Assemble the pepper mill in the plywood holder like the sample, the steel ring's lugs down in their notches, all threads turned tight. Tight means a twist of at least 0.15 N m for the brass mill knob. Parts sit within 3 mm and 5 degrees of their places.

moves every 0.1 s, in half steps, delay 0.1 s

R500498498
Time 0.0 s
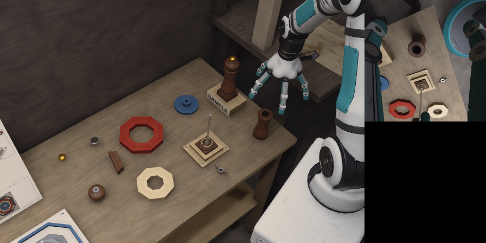C551 R587761499500600500440500420158t500410647i585472647m553573647r447573647l415472647e595621432

Ri502499499l498499499
Ri510497495l490497495
Ri519494489l481494489
Ri518494489l482494489
Ri516495489l484495489
Ri512496491l488496491
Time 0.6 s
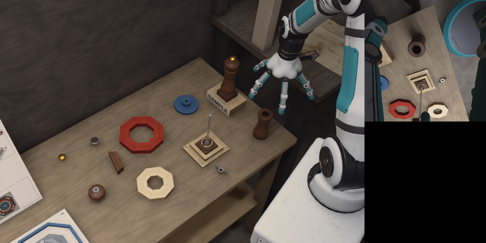C551 R586761499500600500440500420158t500410647i603466637m553573647r447573647l397466637e594621432

hold
hold
R500500498500502500500
R494500498500510500500t500504500m498497500r502497500
R484500498498520500500t500507500m496494500r504494500
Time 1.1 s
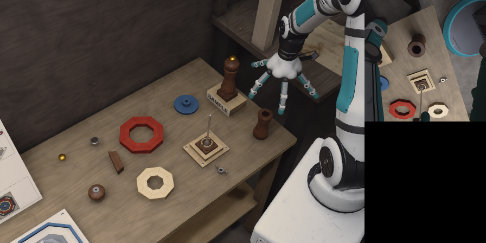C551 R586761499500600500439500421158t500410647i613463629m553573647r447573647l387463629e594621432

R476502496498530498500t500510500m494492500r506492500
R472504497498536498500t500510500m494492500r506492500
R472502497498538498500t500509500m494492500r506492500
R472502499496538500500t500507500m494491500r506491500
R470502499496536500500t500505500m494491500r506491500
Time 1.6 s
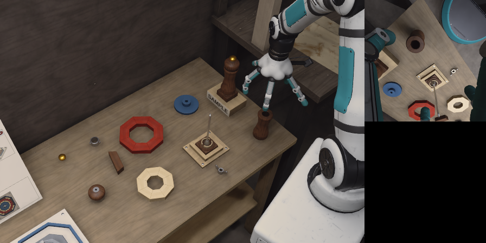C551 R579762498501600498418500443134t500425647i613463629m544561647r456560647l387463629e592622434

R472502497496536500500t500505500m494491500r506491500
R472502497496538500500t500506500m493491500r506491500
R472502497496538500500t500507500m493491500r507491500
R472504497498538500500t500508500m493491500r507491500
R470504497498538500500t500508500m493491500r507491500
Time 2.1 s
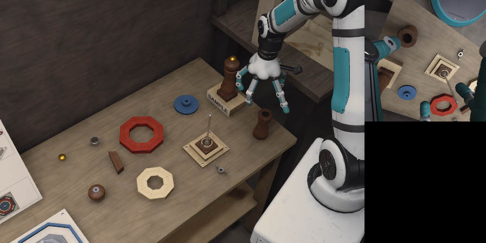C551 R572763498500600494404498472108t500433647i613463629m535548647r464548647l387463629e588624436

R472502497496538502500t500508500m493491500r507491500
R472502499496536502500t500508500m493491497r507491497
R472502499498536502500t500509500m493490493r507490493
R472502497498538502500t500510499m493490489r507490489
R472502495496538502500t500510499m494491489r506491489
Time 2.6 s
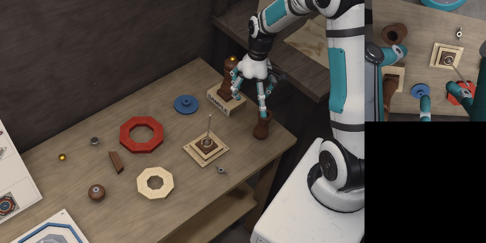C551 R564764498497600492400498507076t500446647i613463629m524534644r475534644l387463629e585626437

R472504497496538502500t500511495m498497494r502497494
R472504497498536502500t500511491m498497496r502497496
R472502497498536504500t500511488
R474500497498538504500t500509493m499499499r501499499
R472502499498538504500t500507499i499501501m497495497r504495497l501501501
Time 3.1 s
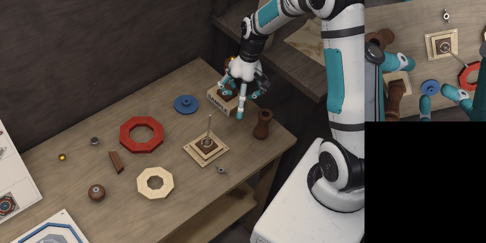C551 R556765497492599491409497541050t500464638i613463629m519525633r481525633l387463629e583627438

R472502497498538504500t500497503i500501500m500500499r501500500l500501500
R472502497498538504500t500499498i500500499m500501500r500501500l500500499
R474502497498538504500t500501497i499500500m499499500r501499500l501500500
R472504497498536504500t500509494i495501504m496495497r503495497l505501504
R472504497498536504500t500501498i501500500m501501500r499501500l499500500
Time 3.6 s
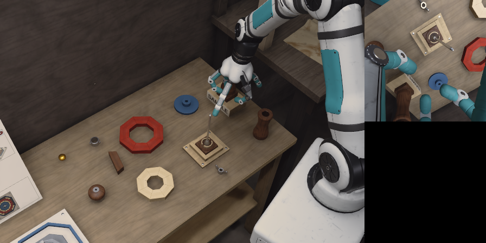C551 R547766497485599493432495574044t500469634i611464630m517524632r483524632l389464630e580628438

R472502497500538504500i501500499m502502501l499500499
R472502497500538504500t500497501i503499498l497499498
R472502495500538504500
R472504497500538504500
R472502499500538504500
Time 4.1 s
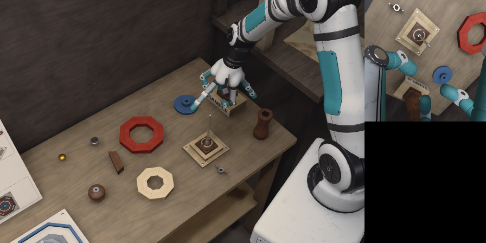C551 R538767496481598499463494593045t500469633i613463629m518524632r482525632l387463629e578628437

R472504497500536504500
R472504499500536504500
R470504499500538504500
R470506501502538504500
R470506501502538504500
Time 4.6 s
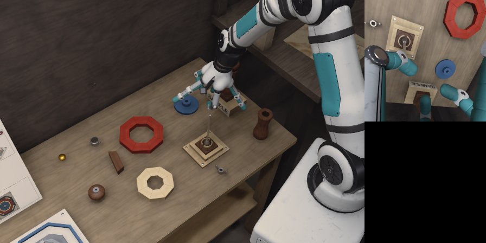C551 R530769496478597506498494600045t500469633i613463629m518524632r482525632l387463629e574628436

R470506501502538504500
R470506503502536504500
R470508503502536504500
R468510505502538504500
R468510505504538502500
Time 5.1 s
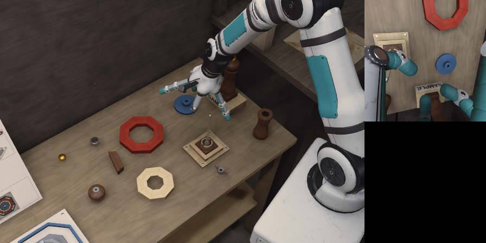C551 R521771497479597515532493594045t500469633i613463629m518524632r482525632l387463629e569630436

R468510505504538502500
R468512507502538504500
R468512509502538504500
R466514509504538502500
R466516511504538502500
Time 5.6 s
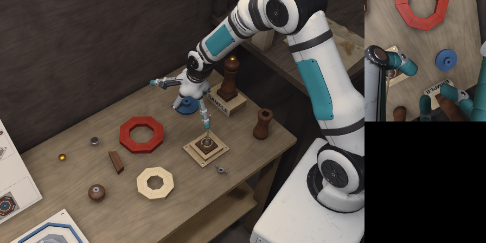C551 R513775499483596523560492579045t500469633i613463629m518524632r482525632l387463629e562634436

R464516513504538502500
R466518515504540502500
R464520517504540502500
R464522519504538502500
R462522521504538500500
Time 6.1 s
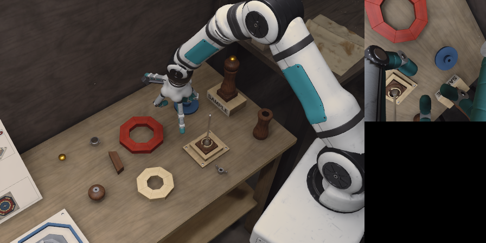C551 R502781504493595531586490549045t500469633i613463629m518524632r482525632l387463629e553641437

R460524523504538500500
R461528525504538502500
R461530527504538502500
R461528527504536500500
R466524523504530500500
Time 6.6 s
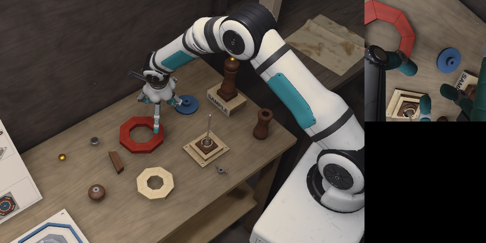C551 R491788511505594534598489516045t500469633i613463629m518524632r482525632l387463629e543655440

R476518516504524500500
R488508510
R498502502502504500500
hold
R502498500
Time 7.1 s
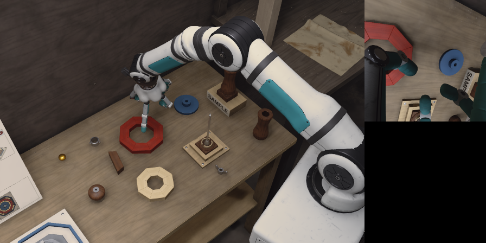C551 R487792514511593535599488501045t500469633i613463629m518524632r482525632l387463629e538665442

hold
R502498500
B503506500
B508517500
B514529500
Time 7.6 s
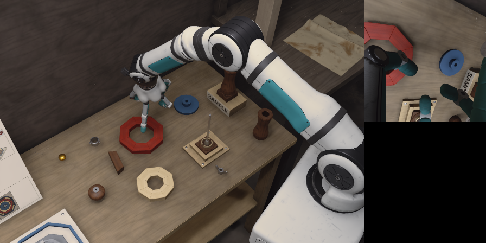C551 R486792513510593535599489501045t500469633i613463629m518524632r482525632l387463629e537665441

B519539500
B523547500
B526553500
B527556500
B527556500
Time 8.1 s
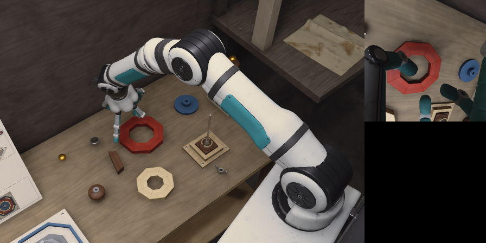C551 R461792501510593535599489501045t500469633i613463629m518524632r482525632l387463629e515666430

B526554500
B524550500
B520543500
B516533500
B511522500
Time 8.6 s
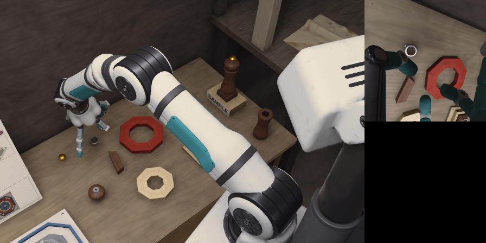C551 R435792487511593536599488501045t500469633i613463629m518524632r482525632l387463629e488665416

B505510501
hold
hold
hold
hold
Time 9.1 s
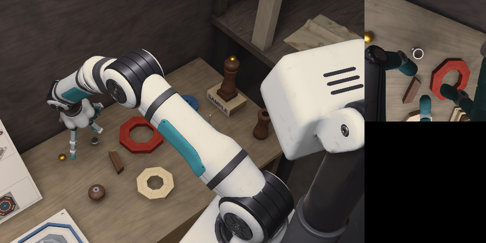C551 R432792485510593535599489501045t500469633i613463629m518524632r482525632l387463629e483665413

hold
hold
hold
hold
R502506500e498512500
R502522500e498528500
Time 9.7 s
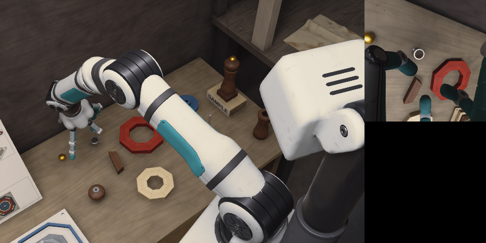C551 R431792485510593535599489501045t500469633i613463629m518524632r482525632l387463629e482665413

R502538500e498542500
R502540500e500544500
R502534500e500540500
R502520500e500526500
hold
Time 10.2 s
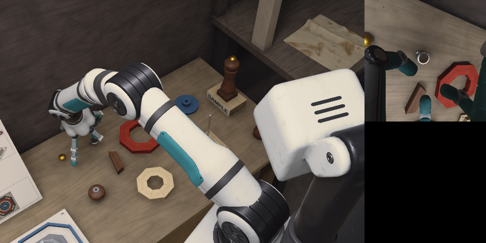C551 R431802485510593535599489501045t500469633i613463629m518524632r482525632l387463629e482675413

hold
R504498498
hold
R502498500
Rm501502504
Ri488504510m502504505l513504510
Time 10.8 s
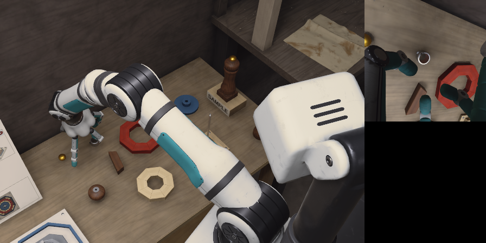C551 R431802485510593536599489501045t500469633i613463629m518525632r482525632l387463629e482675413

Ri486505511m503504504l514504511
Ri485505511m503504504l515505511
Ri485505510m503504504l515505509
Ri484505509l516505509
Ri484505508m503504504l516505508
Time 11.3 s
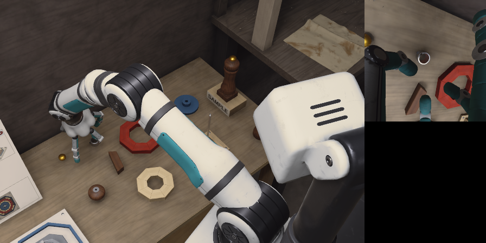C551 R431802485510593535599489501050t500469633i595470643m522531640r482525632l406470643e482675413

Ri486504506l517505507
Ri489503504m503504503l517506506
Ri491503502m503504503l517506505
Ri493502501m503504503l517506503
Ri494502501m503504503l518506502
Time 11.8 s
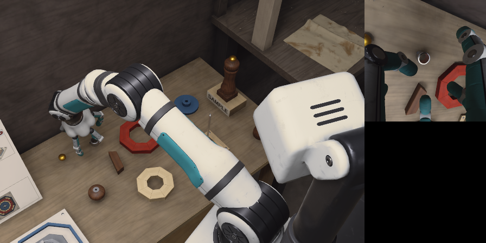C551 R431802485510593535599489501054t500469633i577475651m526536644r482525632l428477652e482675413

Ri493502501l518506501
Ri493502500l517506500
Rl517505499
R504496498i495502500l517505498
Ri494502500l517505497
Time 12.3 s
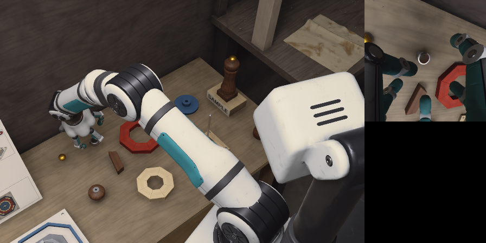C551 R431802485510593535599489501058t500469633i566478651m529540647r482525632l457486654e482675413

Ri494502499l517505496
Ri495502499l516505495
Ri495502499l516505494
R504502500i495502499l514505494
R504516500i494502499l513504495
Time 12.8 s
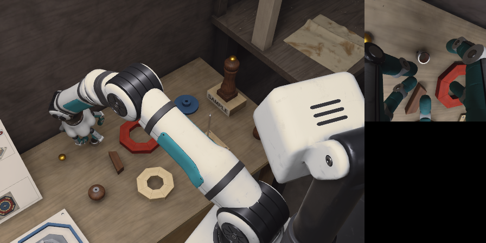C551 R431802485510593535599489501058t500469633i557481650m529540647r482525632l482494647e482675413

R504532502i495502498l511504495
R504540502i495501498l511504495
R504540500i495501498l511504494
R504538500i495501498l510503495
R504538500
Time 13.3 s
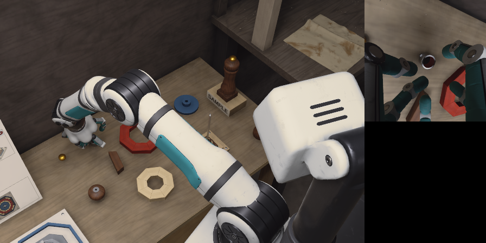C551 R432811485511593535599488501058t500469633i549484648m529540647r482525632l499500639e481681414

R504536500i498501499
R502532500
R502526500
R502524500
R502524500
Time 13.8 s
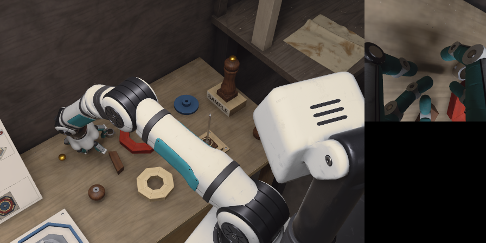C551 R432820485510593535599488501058t500469633i547485647m529540647r482525632l504501637e480688416

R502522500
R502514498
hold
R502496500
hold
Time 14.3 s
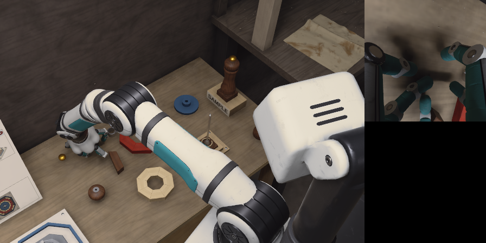C551 R432824485510593535599488501058t500469633i547485647m529540647r482525632l504501637e479692416

hold
hold
R504488504
R508478510
R514478520
R521486528
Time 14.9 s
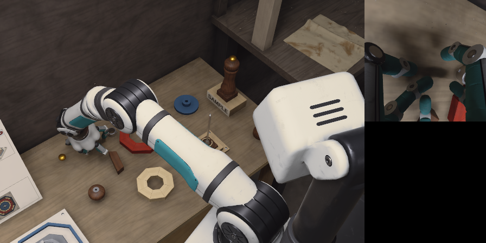C551 R433821487510593536599489501058t500469633i547485647m529540647r482525632l504501637e480691417

R523492534
R523498534
R516506524
R510510514
R506512506
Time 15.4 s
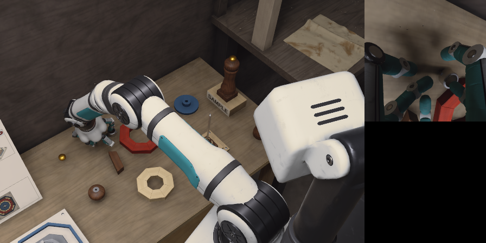C551 R438822494510593535599489501058t500469633i547485647m529540647r482525632l504501637e483691420

R504512504
R500510500
R498508498
R492502498
R486498498
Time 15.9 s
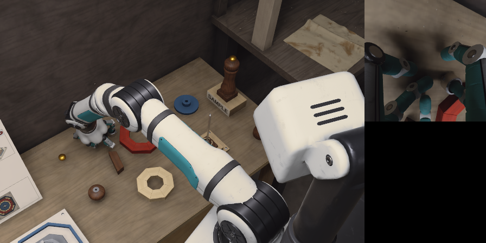C551 R437825495510593535599488501058t500469633i547485647m529540647r482525632l504501637e483695421

R482498498
R480498496
R480498498
R482498498
R490494498
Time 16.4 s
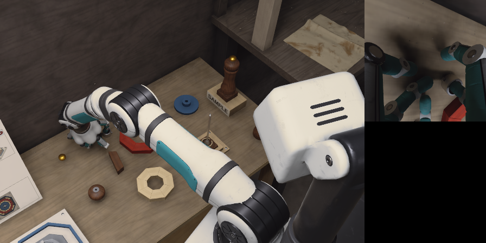C551 R432825495510593535599488501058t500469633i547485647m529540647r482525632l504501637e481698420

R500488498
R506482500
R510478502
R522478502
R534482503
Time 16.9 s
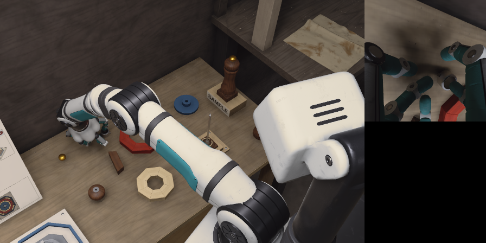C551 R432822495510593536599489501058t500469633i547485647m529540647r482525632l504501637e481696419

R538488503
R536494503
R524498502
hold
hold
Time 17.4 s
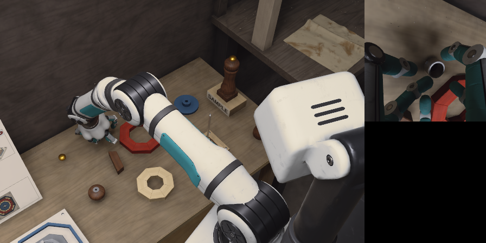C551 R440819496510593535599489501058t500469633i547485647m529540647r482525632l504501637e484689421

hold
R502508500
R502518500
R502522500
R502520498
R502512498
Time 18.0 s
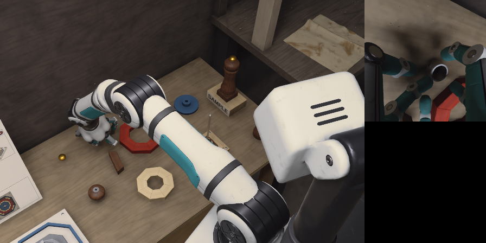C551 R440823496510593535599488501058t500469633i547485647m529540647r482525632l504501637e484692422

hold
hold
Ri490503500m494492500
Ri491503501m494492501
Ri491503501m494492501
Ri491503500m494491500
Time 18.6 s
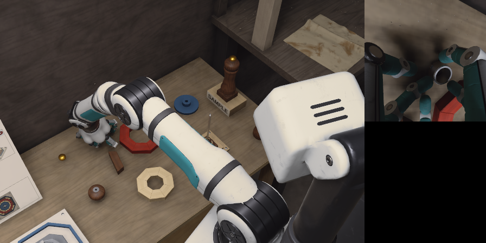C551 R440824496510593535599489501054t500469633i540487647m525535647r482525632l504501637e484694422

Ri491503499m494492499
Ri491503499m494491498
Ri489505498m493489497l500500499
Ri489506498m494487496l501501498
Ri488508496m495485495l502502497
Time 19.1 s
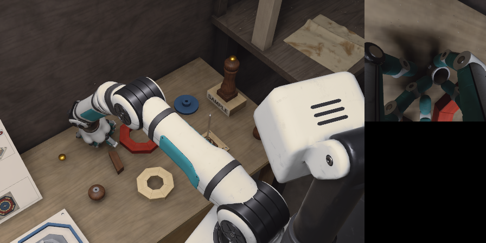C551 R440824496510593536599489501048t500469633i533488648m519529648r482525632l503501638e484694422

Ri487510495m496483494l504503496
Ri488512494m498482494l506504495
Ri488513494m500481494l508505494
R502496498
R504470498498498500500
R506442500498492500500
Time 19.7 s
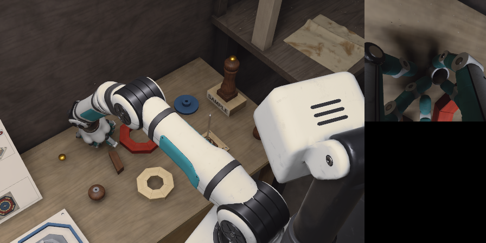C551 R440824496510593536599489501047t500469633i531488648m518528648r482525632l502501638e484693422

R514428502500480500500
R522432500500468500500
R526436499500464500500
R526440499500464500500
R526442497500464500500
